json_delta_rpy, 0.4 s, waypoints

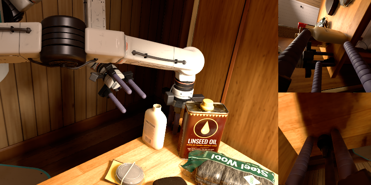R 768 -20 13, 0 0 -100, -22 -97 0, 44. L 605 -33 113, 64 -72 -26, -52 -16 -84, 81. Camera 640 -844 552, -1 89 -45, 99 6 9

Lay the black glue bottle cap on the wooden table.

{"right": {"position": {"x": -0.4, "y": -0.2, "z": 70.5}, "rotation": {"roll": 0.0, "pitch": -0.2, "yaw": 0.0}}, "left": {"position": {"x": -0.1, "y": 0.0, "z": 0.1}, "rotation": {"roll": 0.1, "pitch": 0.0, "yaw": 0.0}}}
